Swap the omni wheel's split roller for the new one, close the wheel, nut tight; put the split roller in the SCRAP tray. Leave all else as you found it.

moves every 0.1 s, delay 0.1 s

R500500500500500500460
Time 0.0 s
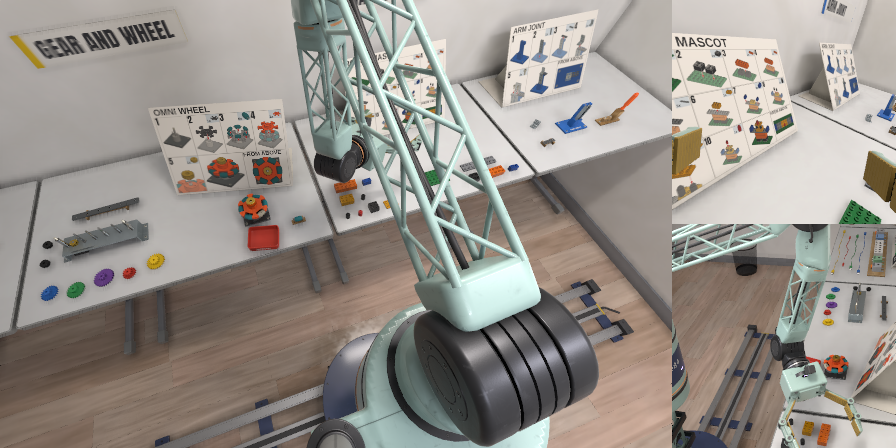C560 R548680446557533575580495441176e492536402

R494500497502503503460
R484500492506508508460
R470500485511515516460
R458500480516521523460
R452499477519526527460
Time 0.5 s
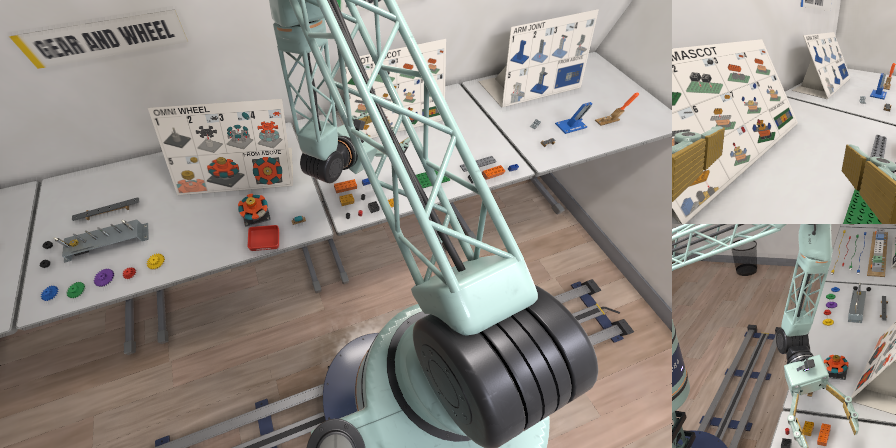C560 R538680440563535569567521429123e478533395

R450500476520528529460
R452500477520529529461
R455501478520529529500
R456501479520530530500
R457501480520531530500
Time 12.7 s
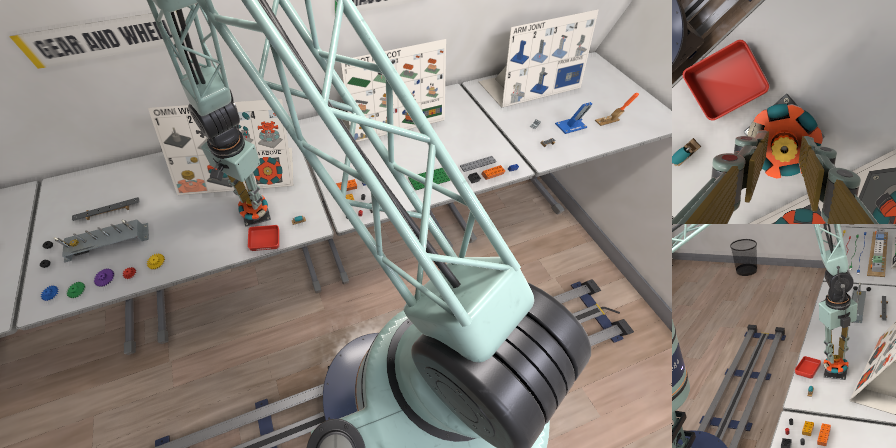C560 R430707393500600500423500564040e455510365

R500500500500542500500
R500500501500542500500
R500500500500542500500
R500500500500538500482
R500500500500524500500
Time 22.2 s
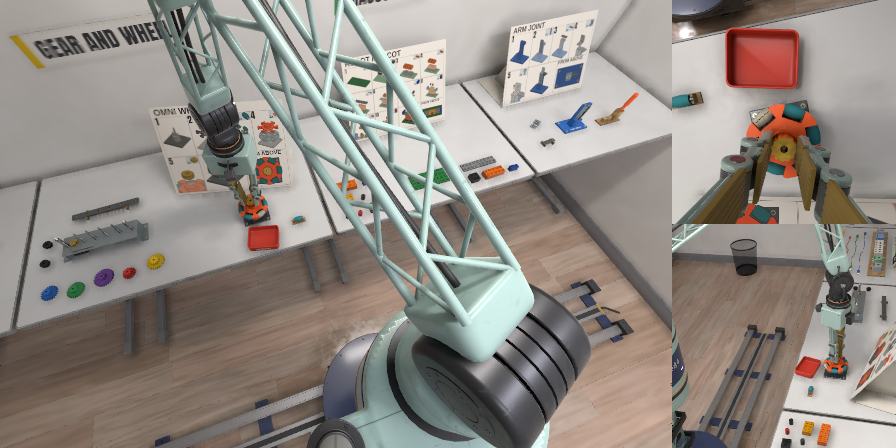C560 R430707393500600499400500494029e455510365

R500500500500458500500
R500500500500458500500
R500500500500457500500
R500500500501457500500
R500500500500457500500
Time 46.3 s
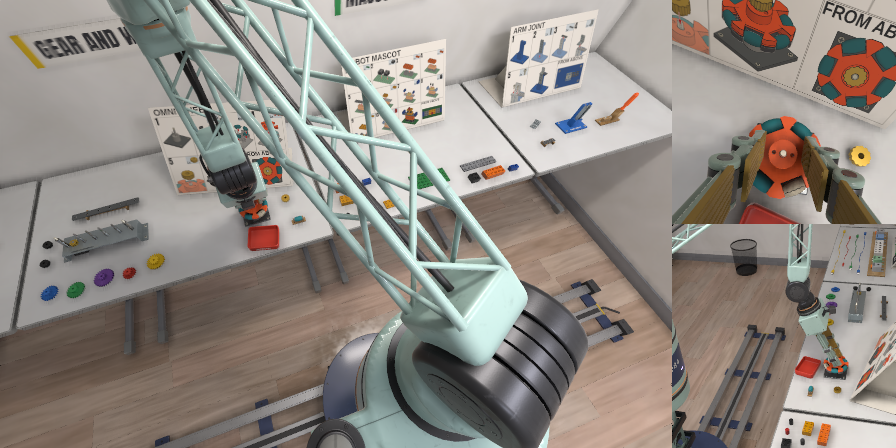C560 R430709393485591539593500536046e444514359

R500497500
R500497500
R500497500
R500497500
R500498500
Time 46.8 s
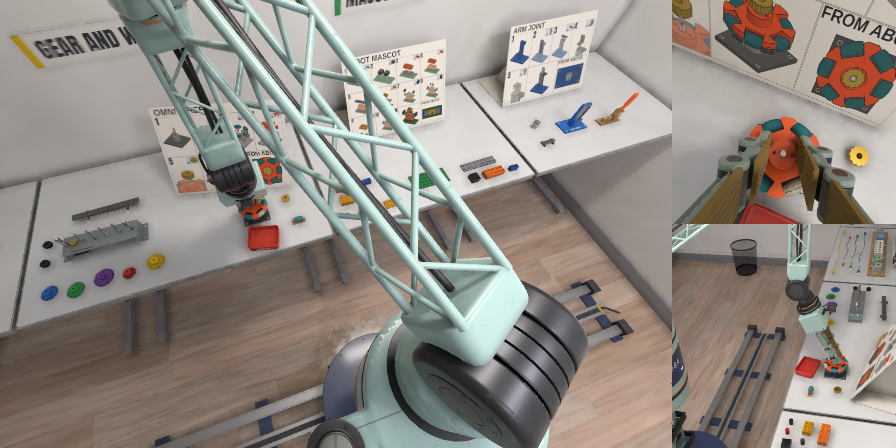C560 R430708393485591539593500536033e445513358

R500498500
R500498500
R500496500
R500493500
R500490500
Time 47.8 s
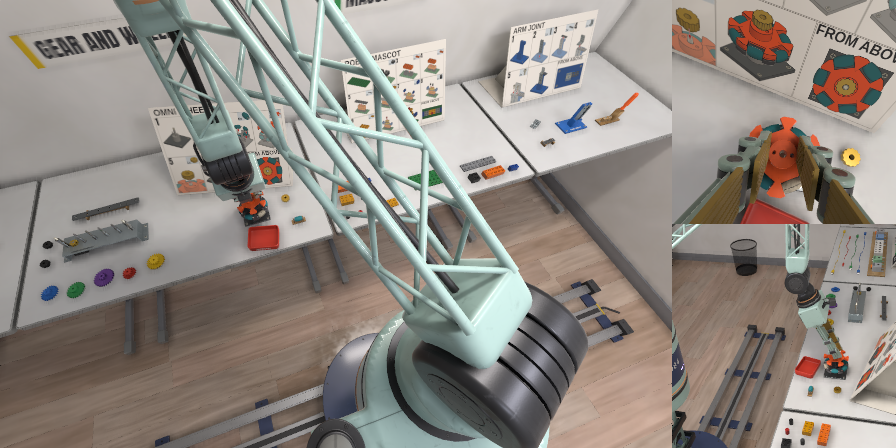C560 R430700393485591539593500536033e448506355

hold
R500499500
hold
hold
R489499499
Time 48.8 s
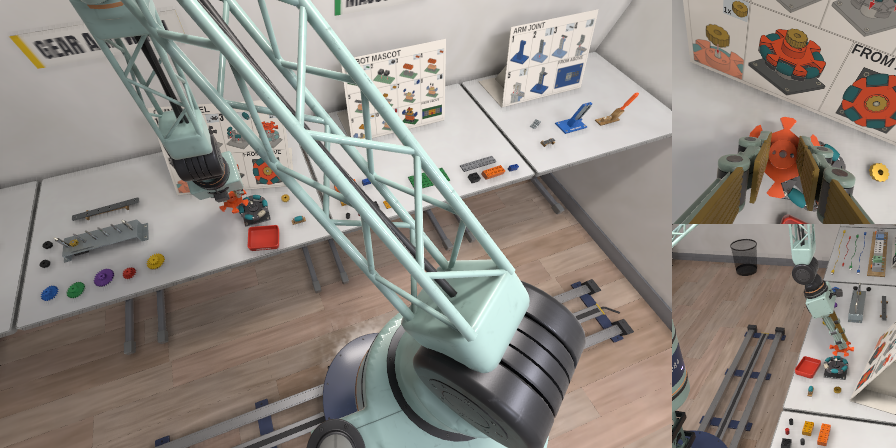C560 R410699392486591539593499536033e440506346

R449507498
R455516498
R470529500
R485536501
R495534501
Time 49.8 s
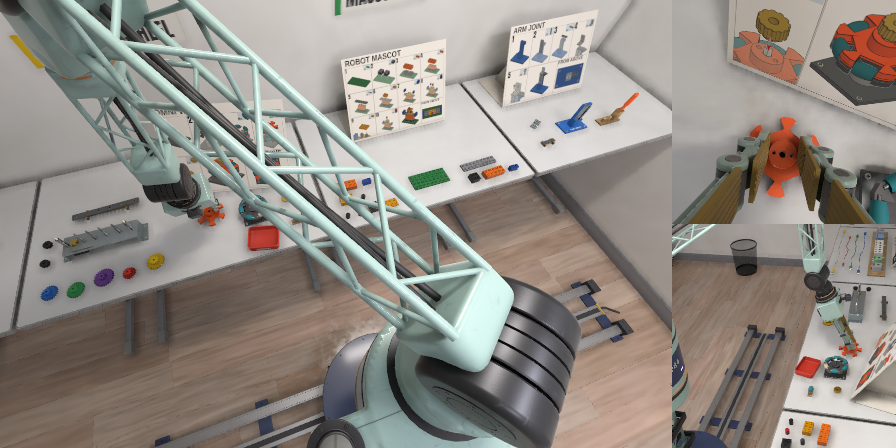C560 R391718391484591539593500537047e425526344

hold
hold
hold
R501490500
R503479499500501501500
R513473496500507503500
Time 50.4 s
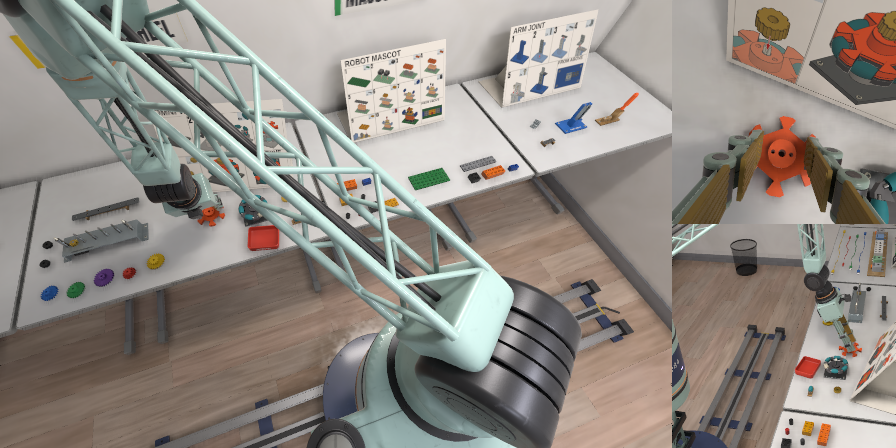C560 R392717391485591539593500536052e425525344

R525476494499514506472
R535484491498519508500
R542490490498522510500
R546496488498525511500
R547496487498527511500
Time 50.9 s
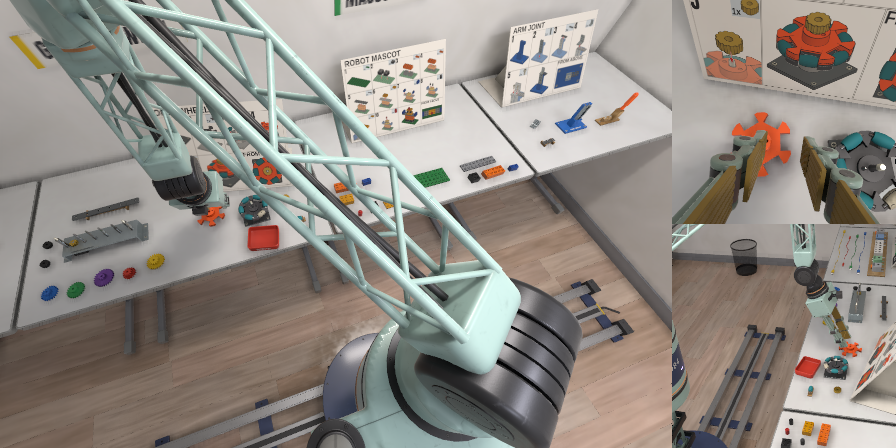C560 R407706387483589542599515508029e433513344

R548495487497530512500
R549495487497532513500
R550496488497532513500
R548496487497531512500
R539500491498526510500
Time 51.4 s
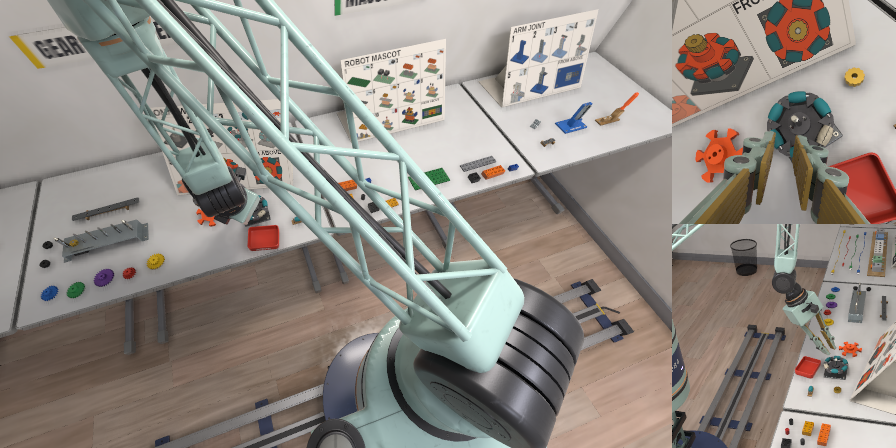C560 R431703381484588546583537458024e437512348

R525505497499518506500
R512508501499510502500
hold
hold
R500500500
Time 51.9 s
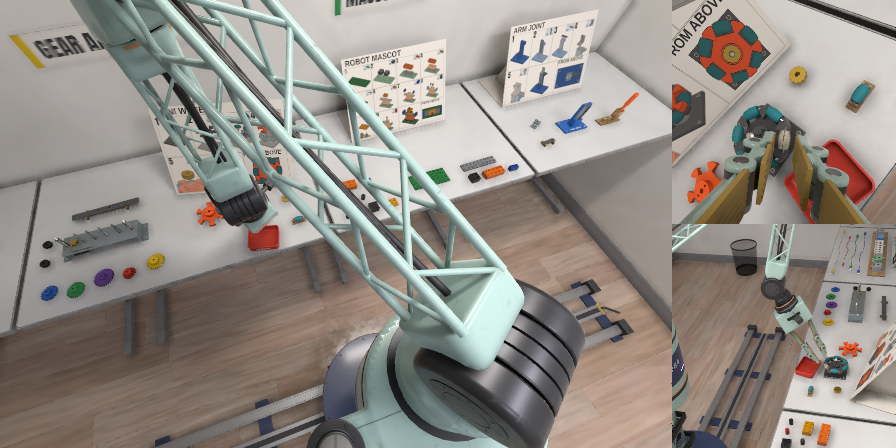C560 R440705379487587547567543440024e437514351

hold
R500505503
R498512507
R497517509
R498517508
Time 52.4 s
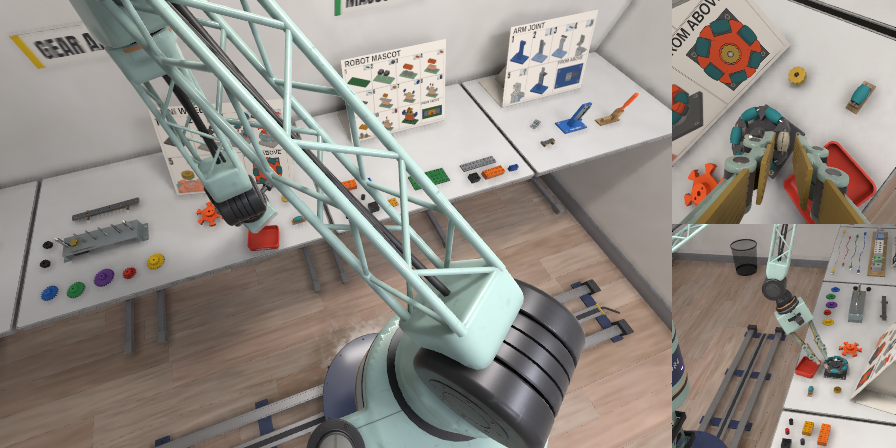C560 R440708381488587547568542440024e436518353

R499513507
R499510506
R499508504
R499507504
R499505503
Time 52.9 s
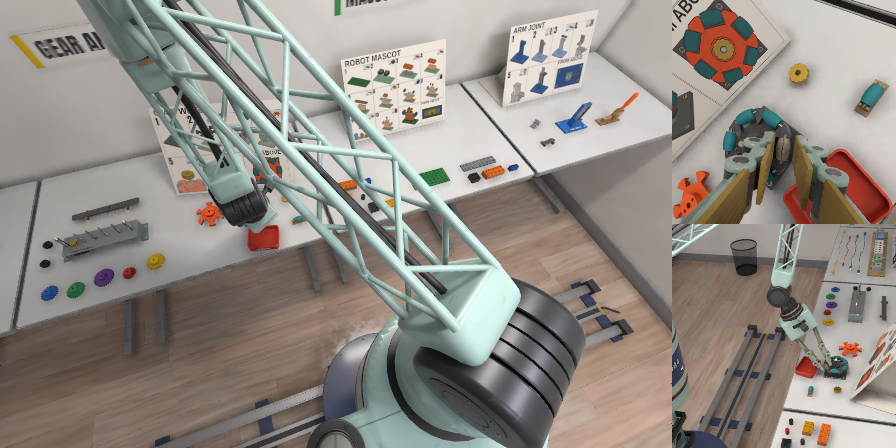C560 R439714384488587547568542440024e435523356

hold
hold
R500500500500500500488
hold
hold
hold
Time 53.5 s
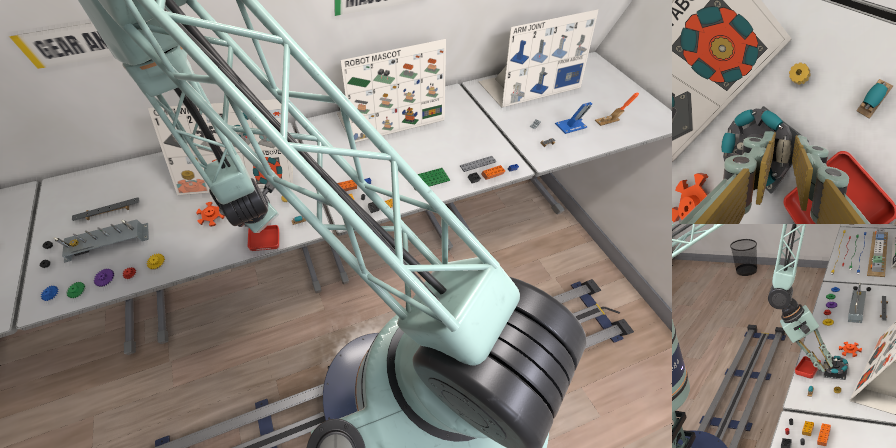C560 R439715385488587547568542440023e435524357

hold
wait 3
R500496500
R500491500
R500486498500499499500
R500485495498497497500
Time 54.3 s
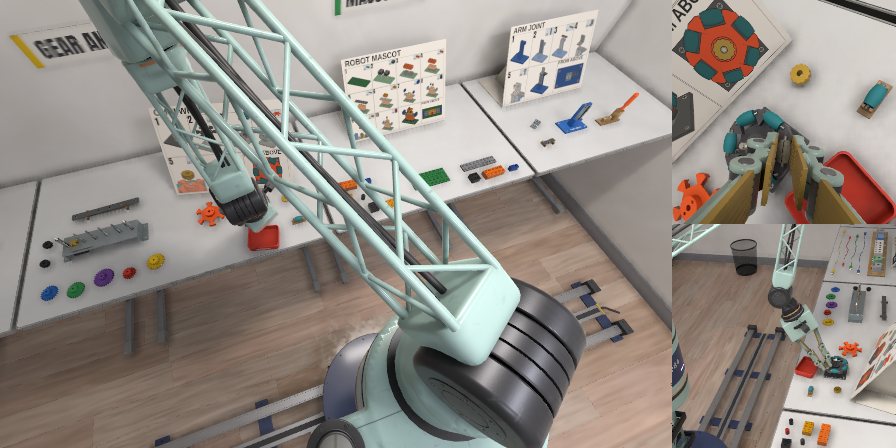C560 R439713385488587547568542440016e436523356

R501490489495491491500
R502495484492485485500
R501497481490482483500
R500498479490483484500
R500498478491485485500
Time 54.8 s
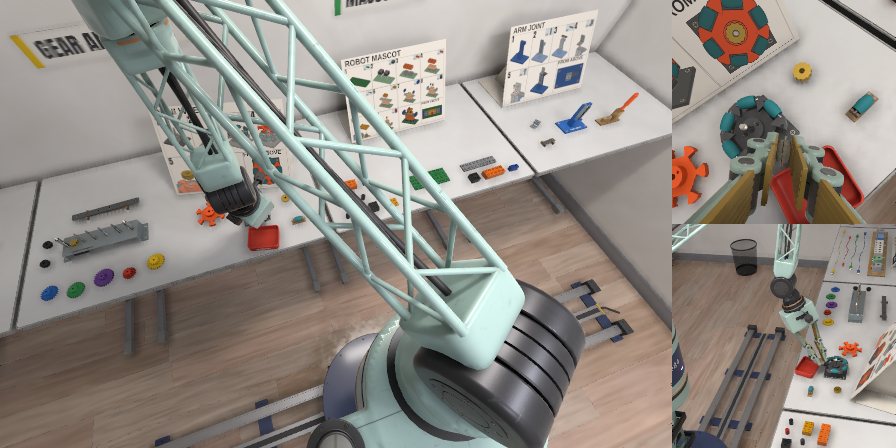C560 R439709379495592538584525451016e438513351

R500499477492487487500
R500502479493490490500
R500507484495493493500
R500508491497496496500
R501505496
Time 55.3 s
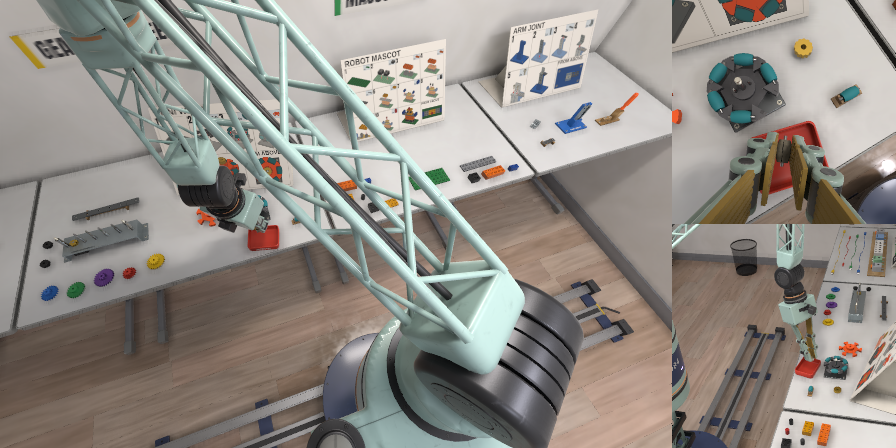C560 R439709369507596527595502469016e435510344

hold
hold
hold
R500509500
R500519500
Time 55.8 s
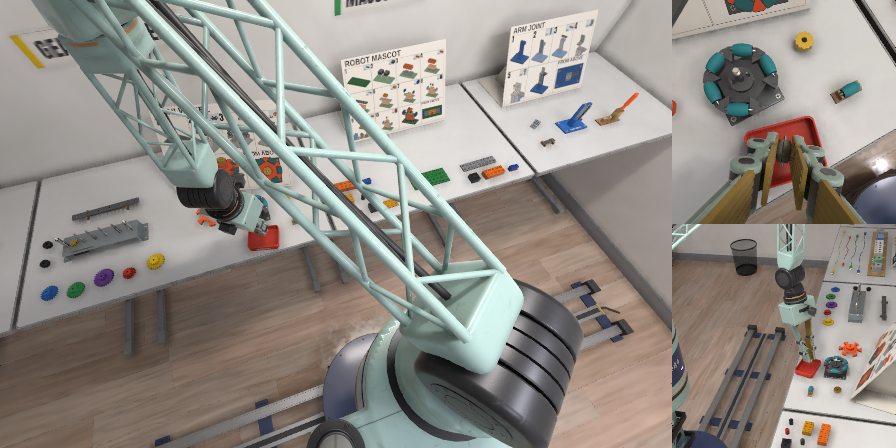C560 R440711368508596526595500470016e435511344

R500523501
R499518501
R499513500
R499510500500500501511
R500505499
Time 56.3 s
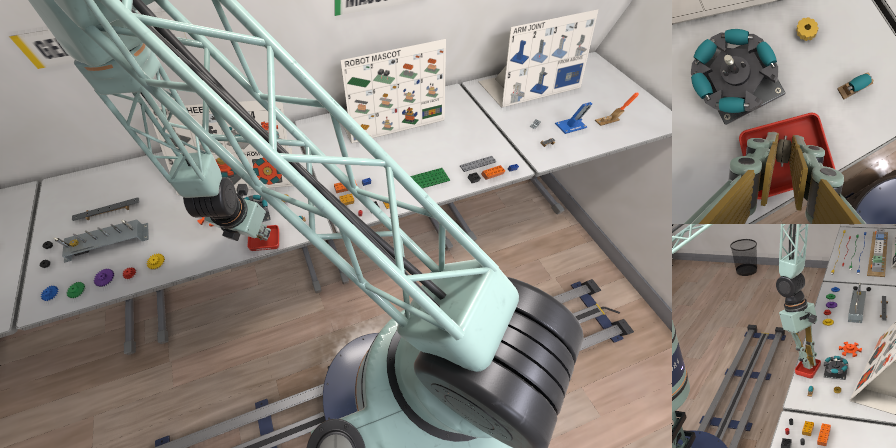C560 R439720368508596526595500470016e430521347

hold
R500500500
hold
hold
hold
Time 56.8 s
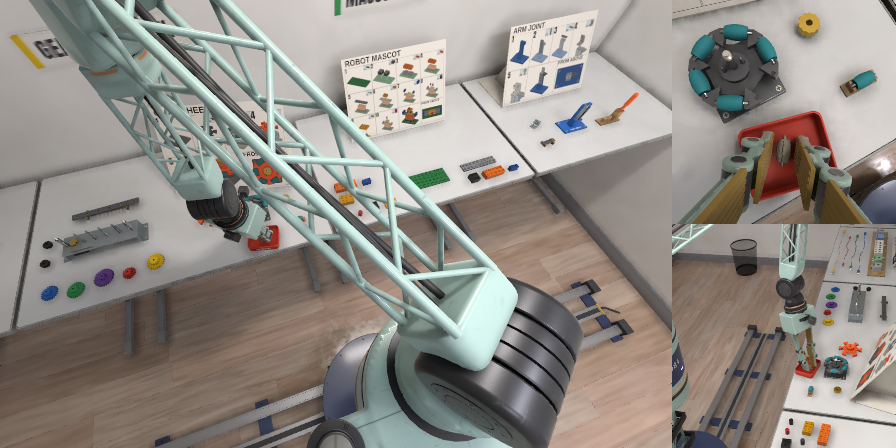C560 R439721367508596526595500470028e430522348

hold
hold
R501491500
R503482501501502500500
R511478505503511501500
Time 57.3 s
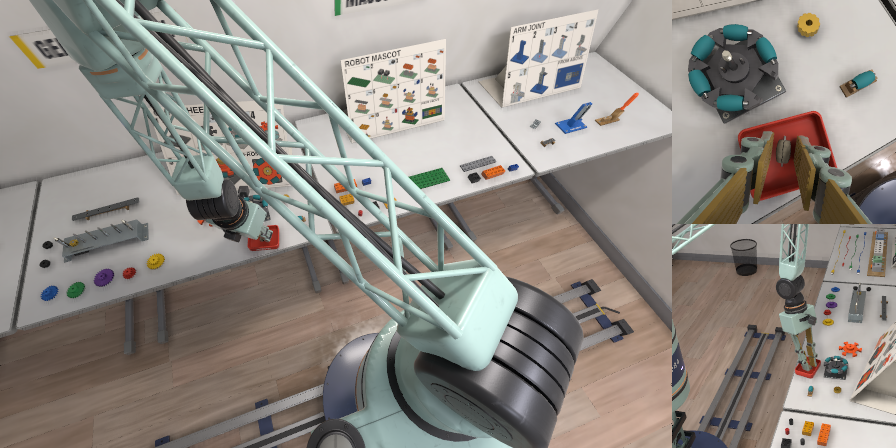C560 R440720367508596526595500470028e431521347

R519482509505521503509
R526488513506529504500
R530491513508532505500
R531493514509533505500
R532494514509534504500
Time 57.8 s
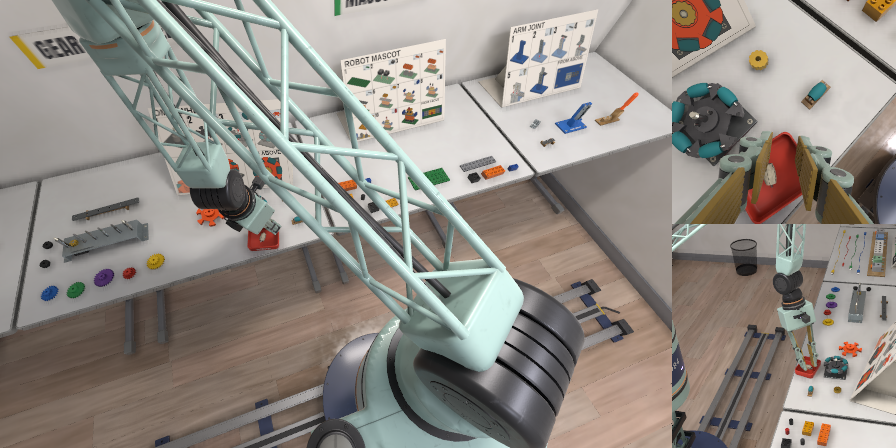C560 R451711373513594531574512434037e438513350

R531494514508533504500
R529496514508531503500
R522500511506522502500
R513505507504512501500
R506506504502505500500
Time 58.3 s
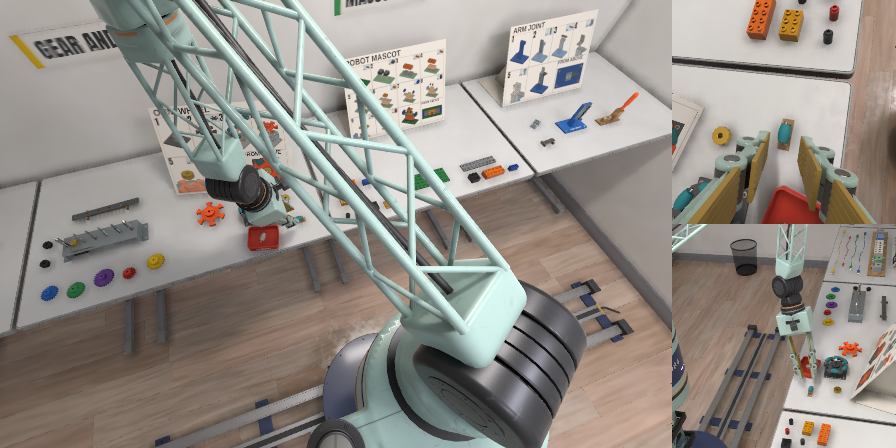C560 R464709379521592533534525409037e442513355

hold
hold
hold
R503510504500500499492
R505519507
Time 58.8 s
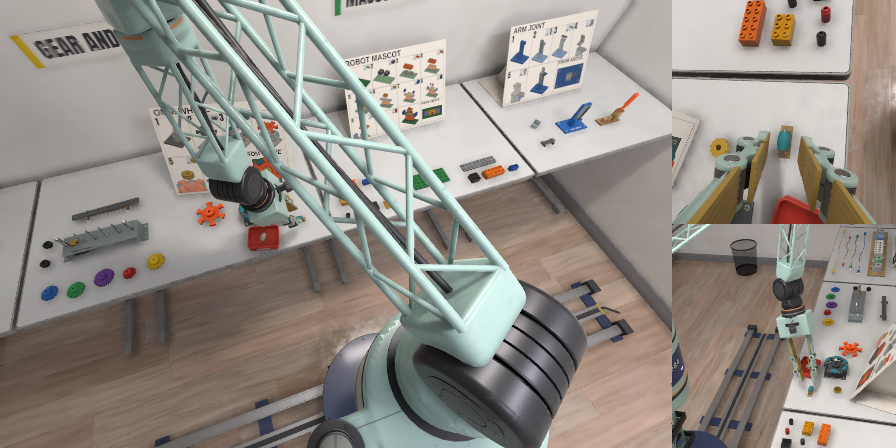C560 R466710380523591533530526408037e441515356

R506522508
R504515506
R503511504
R502510504500499501500
R502506502
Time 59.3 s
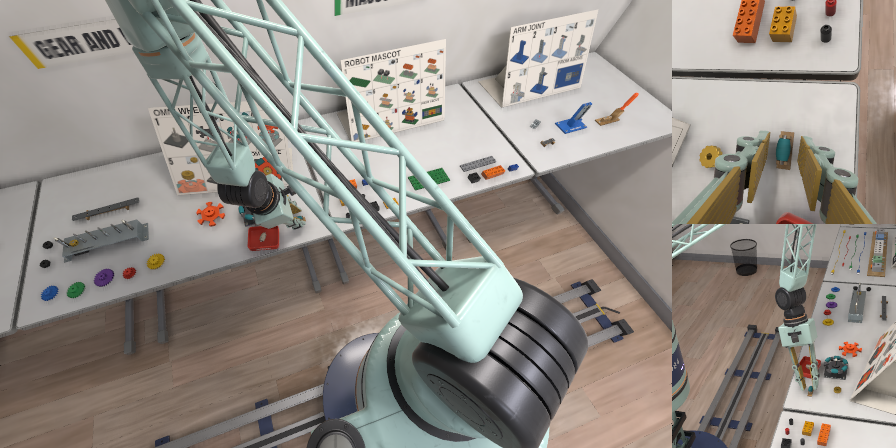C560 R468719383524591533530526408036e441525363

R501502501
hold
R500500500500500500484
hold
hold
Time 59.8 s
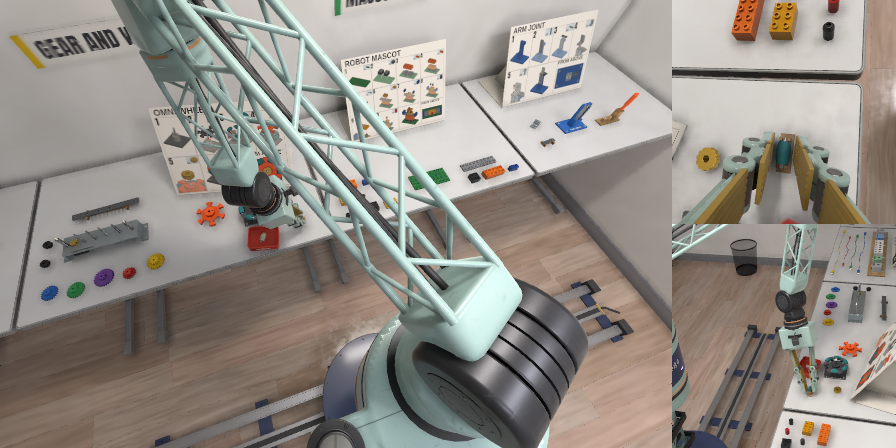C560 R468720384523591533530526408020e441526364

hold
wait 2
R500496500
R499492500
R498486500
R495482500500499500500
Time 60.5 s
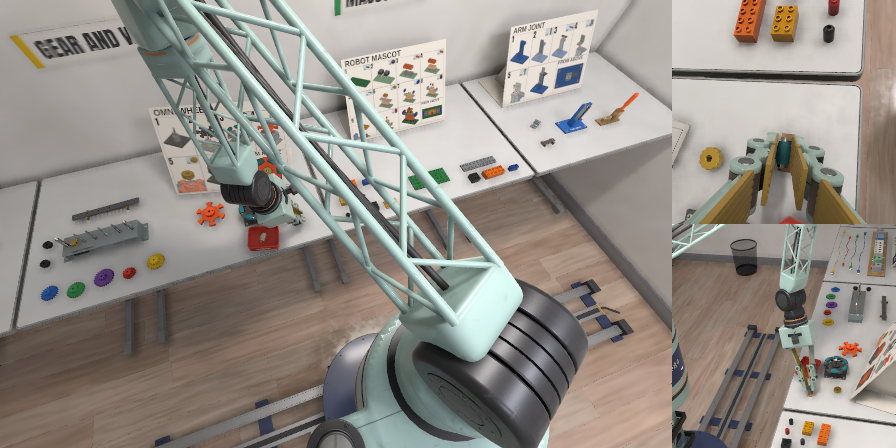C560 R468718384523591533531526408017e442523362

R483479501500493502500
R469479502501485505500
R459484503501480507500
R456488503501477509500
R454491504501476510500
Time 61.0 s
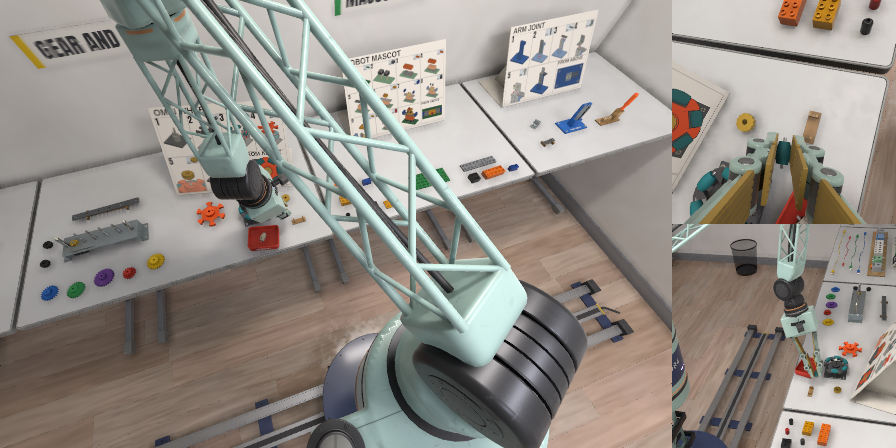C560 R453709385507592538551530419017e443513356

R456492503501477511500
R468500502500483509500
R483509501499490506500
R494514501499495504500
R499513500
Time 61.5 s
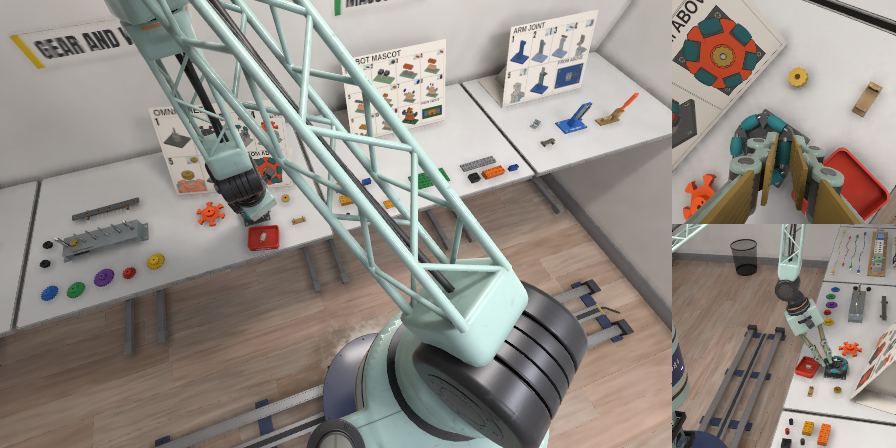C560 R439710385488592538566536434017e444514358

R500508500
hold
hold
hold
R501502500
R501503500
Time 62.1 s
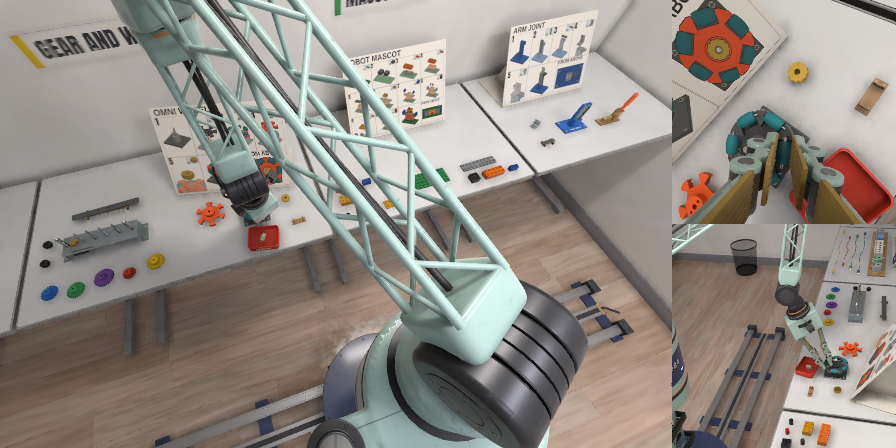C560 R439712386487592538566537434017e444517360

R501503500
R500502500
R500502500
hold
R501501501
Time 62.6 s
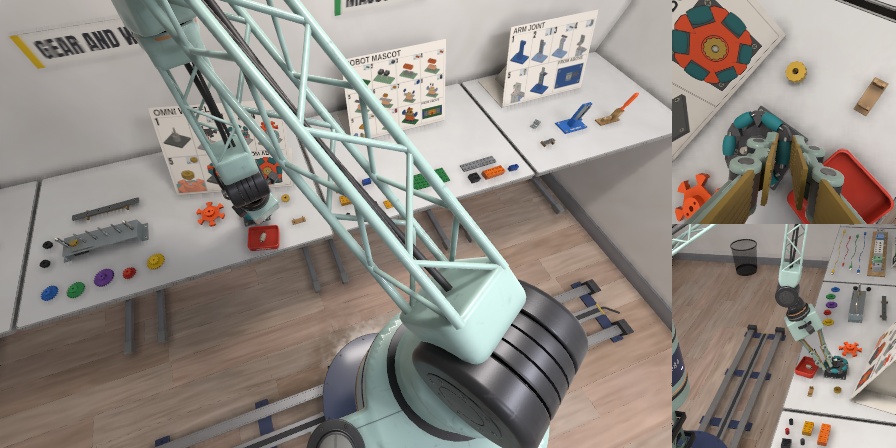C560 R439713386487592538566537434017e443518360

R501500501501500500500
R500501500502500499500
R499501499503500498500
R499501499504500496500
R499502499505500495500
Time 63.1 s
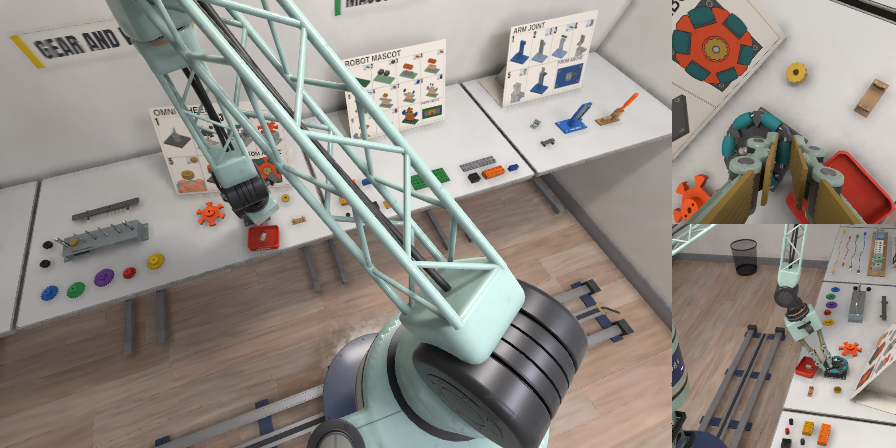C560 R439713386488591540566537435017e442519360

R499502498505500495500
R499502499506500496500
R499502499505500496500
R499502499
hold
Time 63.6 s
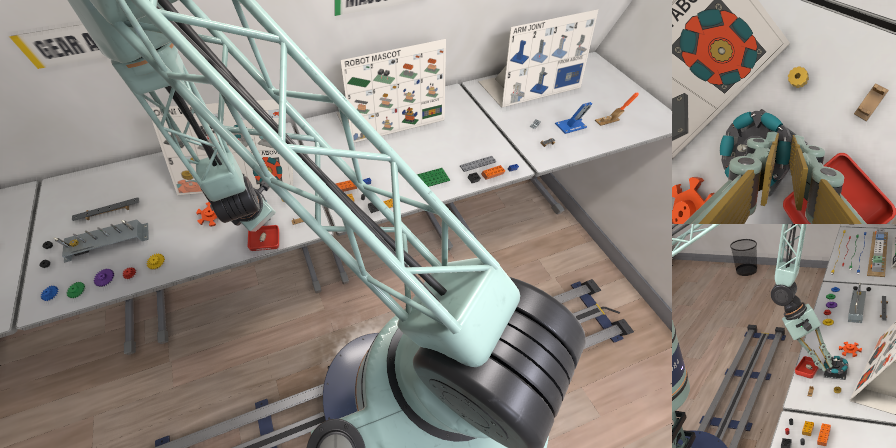C560 R439715385494588547569538439017e434523354

hold
R500500500500500500510
R500500500500500500507
hold
hold
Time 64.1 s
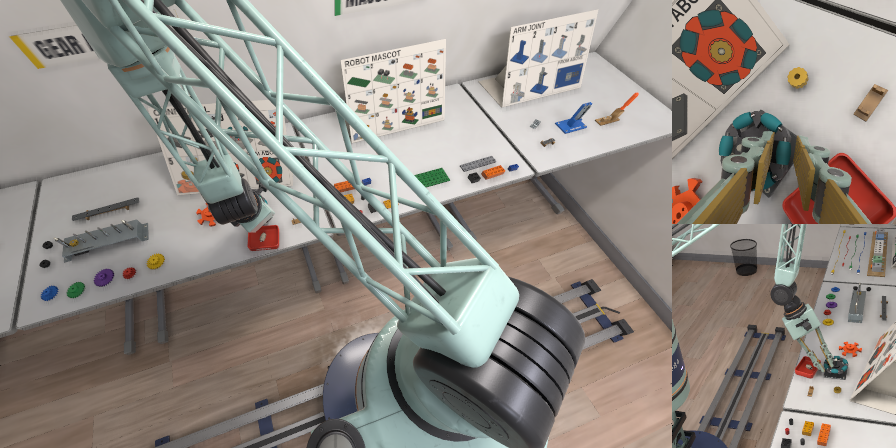C560 R439715385495588548569537439024e433523353

hold
R500496498
R501492495
R501485491
R501481489
R501481490
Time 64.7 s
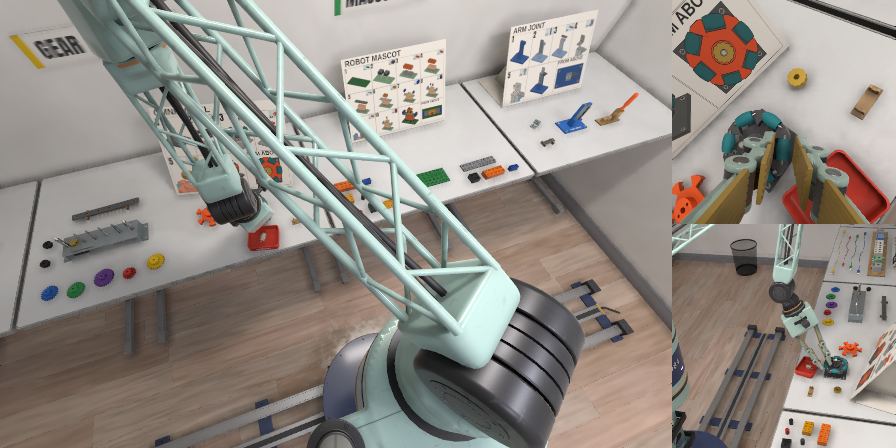C560 R439710383494588548569538439024e434518349

R501485492
R501492496
hold
R500500500
hold
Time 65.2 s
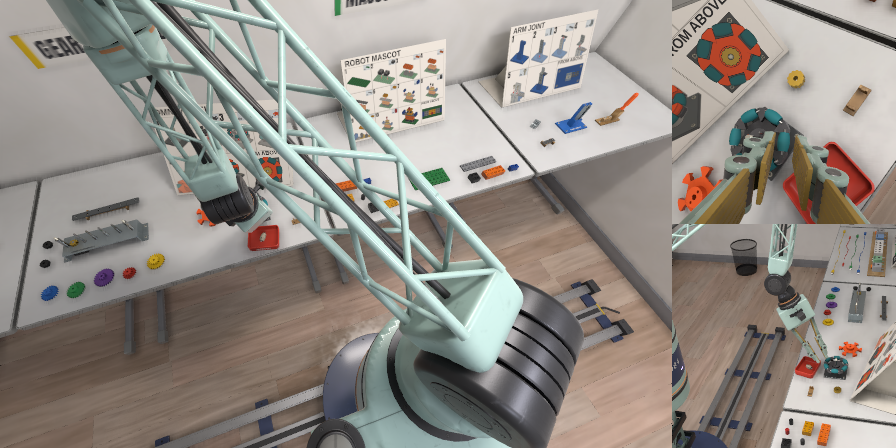C560 R440705380495588548569538439024e435513347

hold
hold
R490498502500493497500
R479497503500486494528
R466499507500476490500
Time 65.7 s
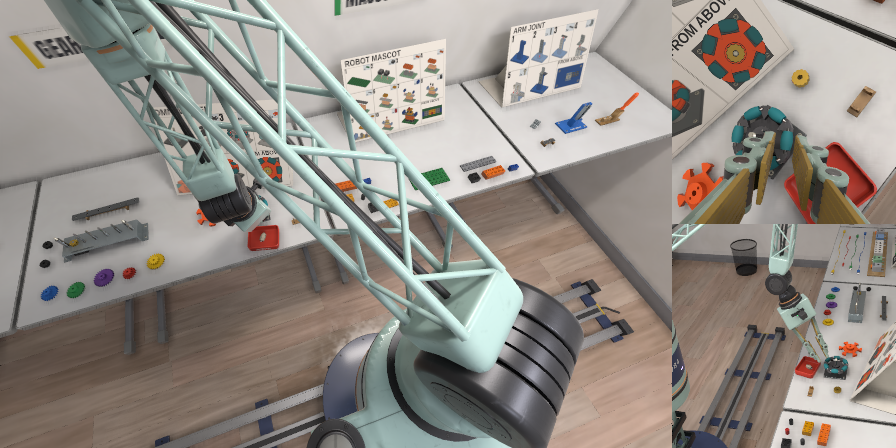C560 R436704380494588547576535445024e435512345

R456501511500470488500
R452502513500468487500
R451501512500469488500
R452501512500471489500
R454501512500473491500
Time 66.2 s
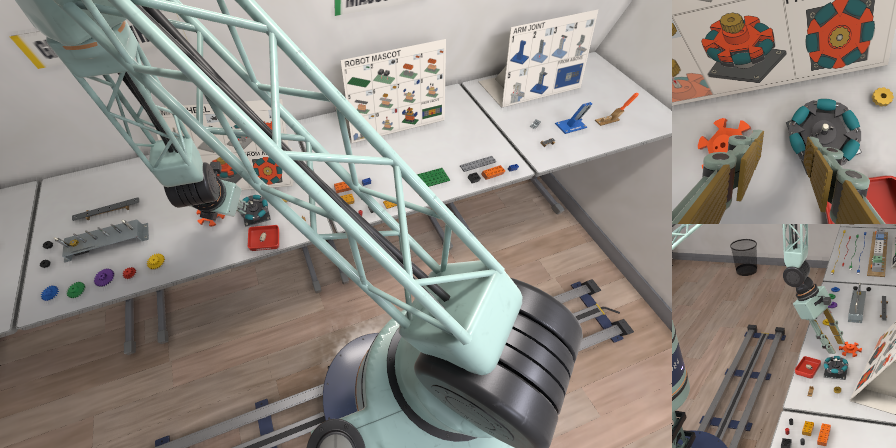C560 R415705386491590543598516488052e433512342

R456501511500475492500
R457500512500478493500
R463503511500482495500
R473506508500487497500
R485508504501492499500
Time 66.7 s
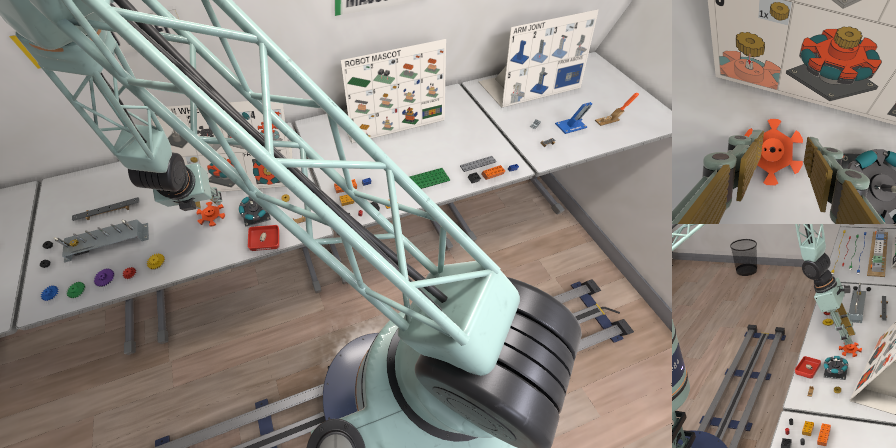C560 R394707391489592539597501526052e429515341

hold
R498501501
hold
hold
R499510500500500500500
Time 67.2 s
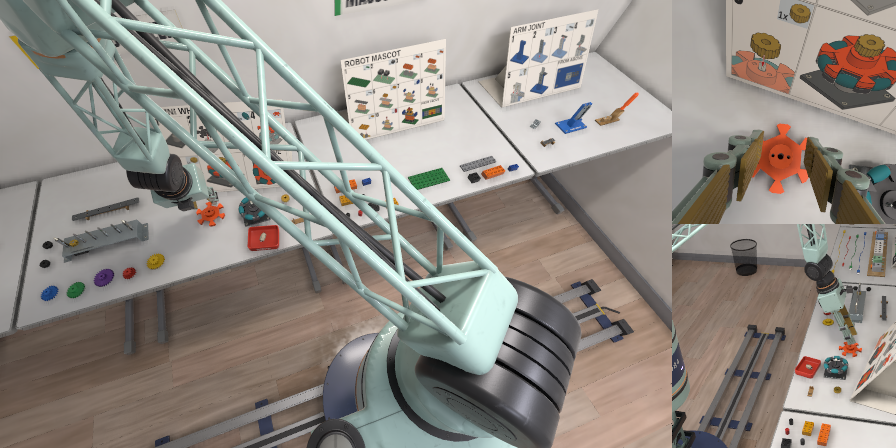C560 R391709392487591539595500531052e428518341

R499519500
R499522500
R500517500
R500512499
R499512500
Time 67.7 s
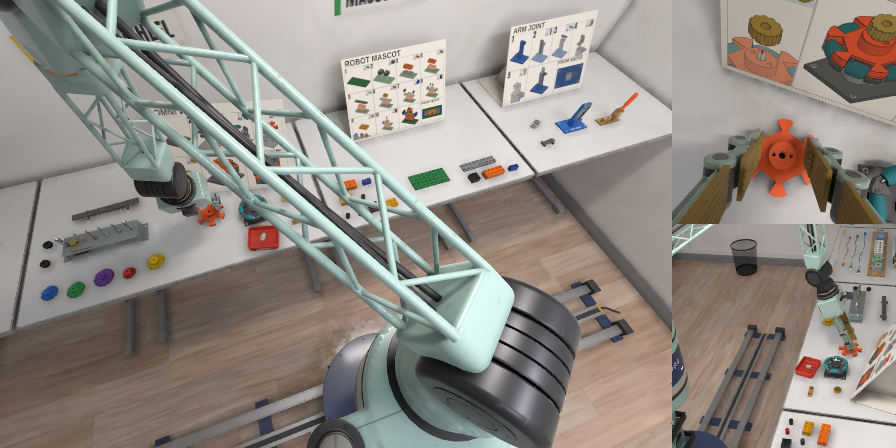C560 R391716392488591539595500530052e425524343

R500507500
hold
hold
R500500500500500500472
R500500500
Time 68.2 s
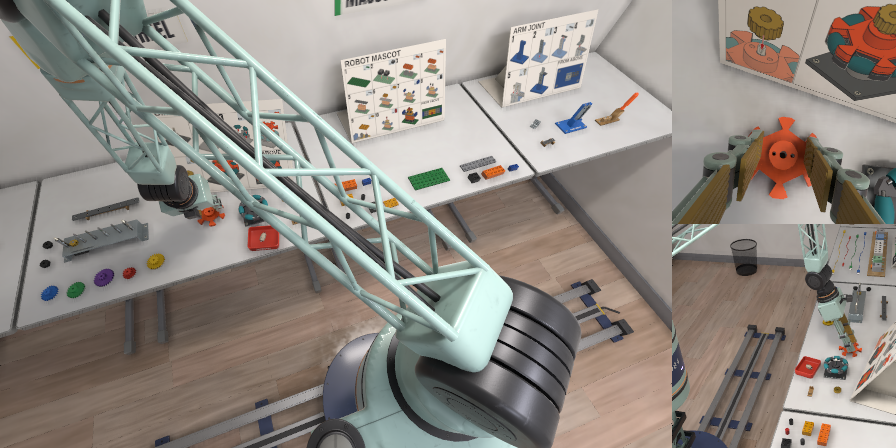C560 R391719392487591539595500531052e424527344

hold
hold
hold
hold
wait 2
R500490500
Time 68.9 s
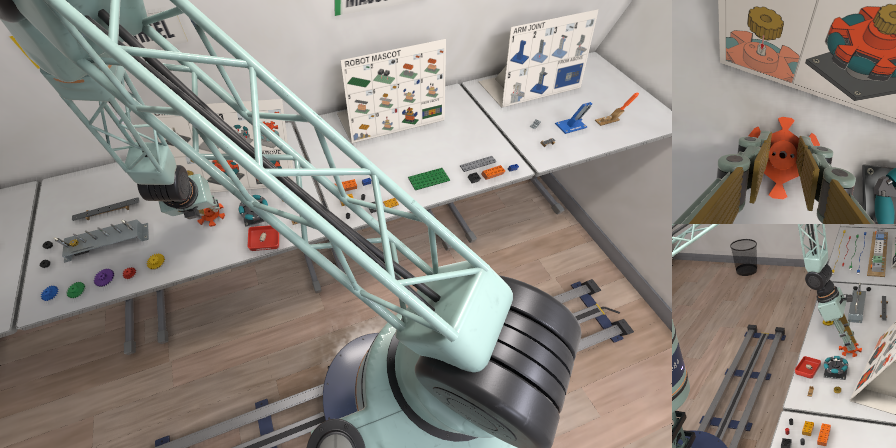C560 R391719392488591539595500530033e424527343

R500479500
R502465499
R506458500
R518460501
R531468502
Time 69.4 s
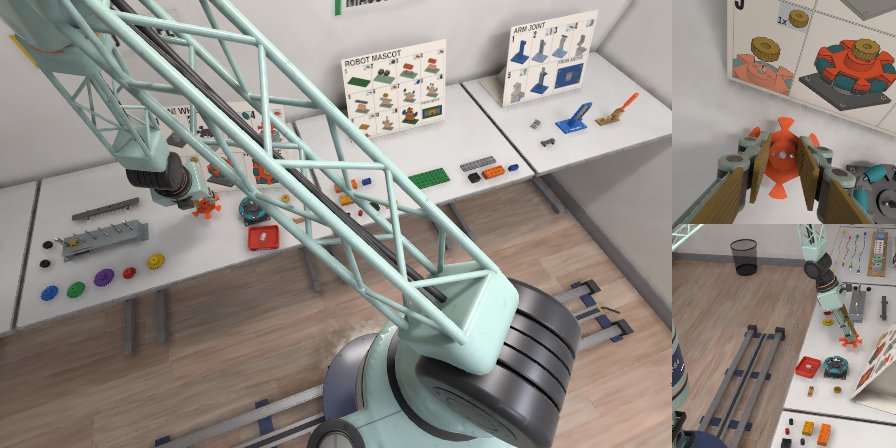C560 R394702392487591539595500531033e431512340

R543483503
R550493502
R553500502500500499500
R552502503
R547501502
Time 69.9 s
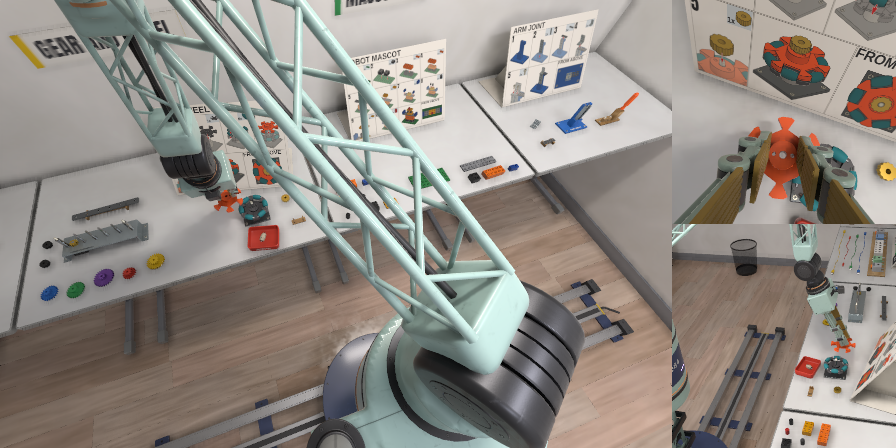C560 R415697392486591539595501532033e441504345

R540502502
R527506501
R515508501
R505507500500500499500
hold
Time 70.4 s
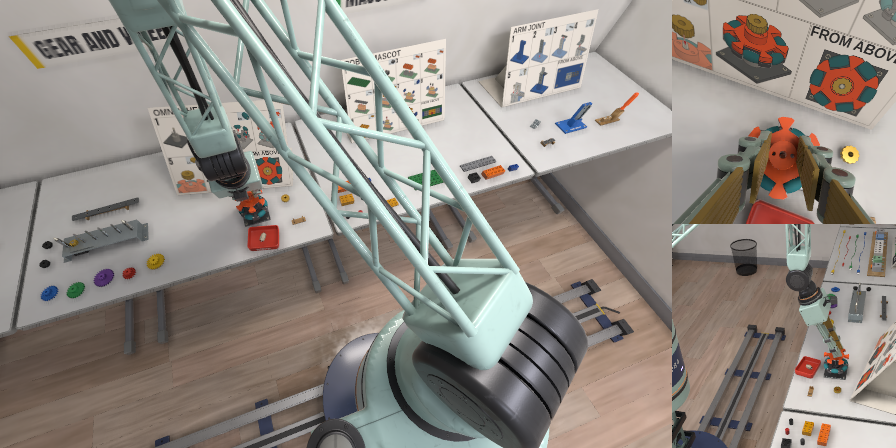C560 R430700393487591539595500531033e448504353

R500500500
hold
hold
R500501500
R500503501
R500504501
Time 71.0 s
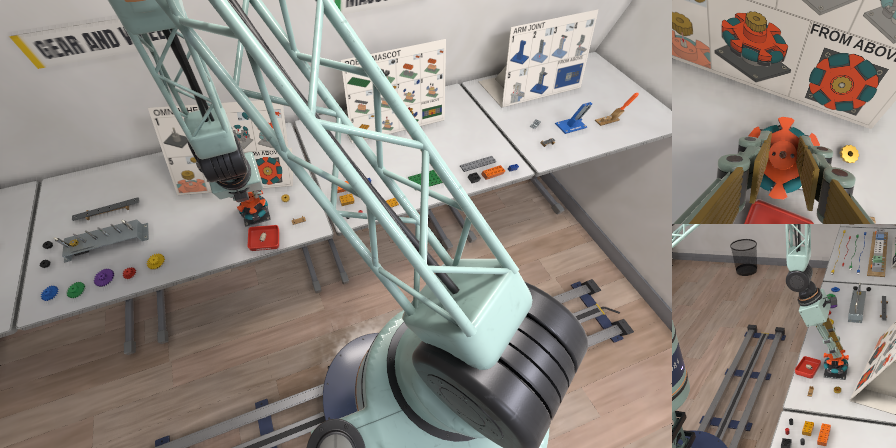C560 R430700393487591539595500531033e448505354

R500505500
R500505500
R500506500
R500506500
R500506500
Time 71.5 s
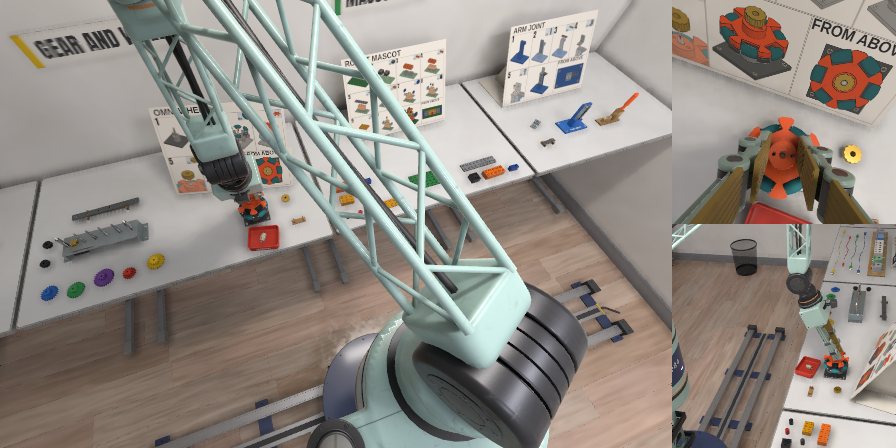C560 R430703393487591539595500531033e446508355

R500506500
R500507500
R500507500
R500505500
R500505500
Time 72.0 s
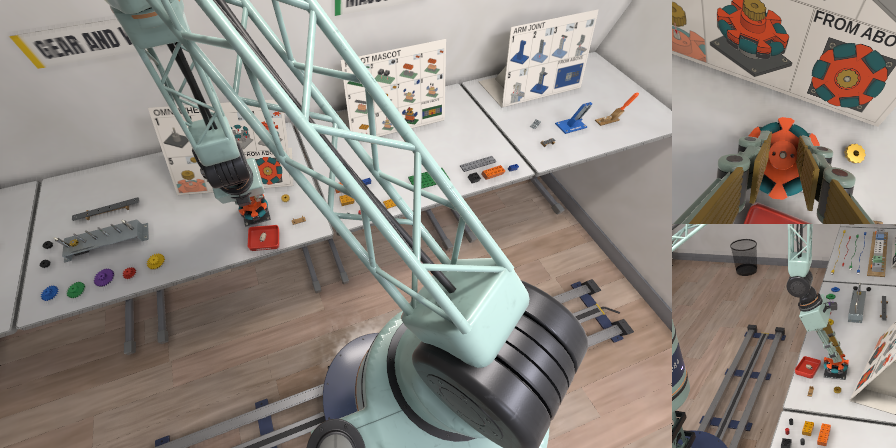C560 R430706393487591539595500531033e445511356

R500505500
R500504500
R500504500
R500504500
R500504500
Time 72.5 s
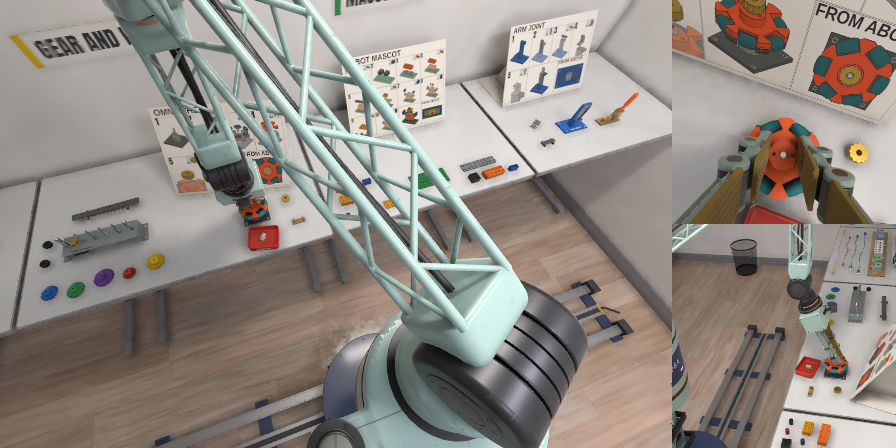C560 R430708393487591539595500531033e444513357

hold
hold
R500501500499500500515
hold
hold
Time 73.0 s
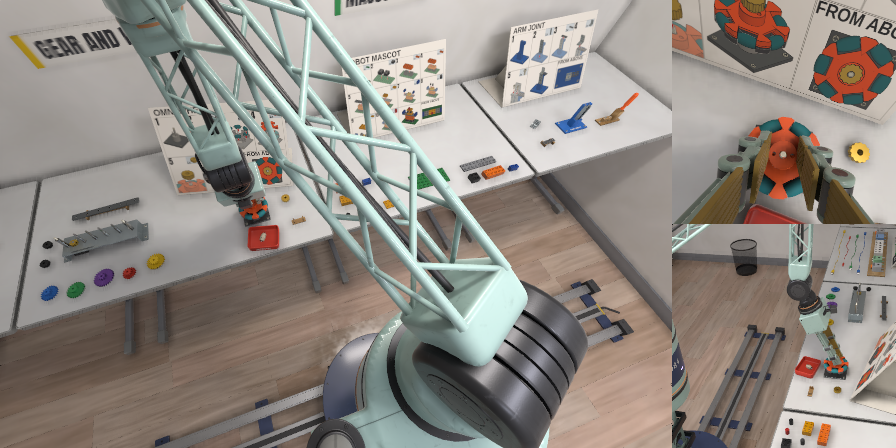C560 R430709393487591539595500531034e444514358

hold
R500498500
R501489501
R503481502499500499500
R506483503494501497500
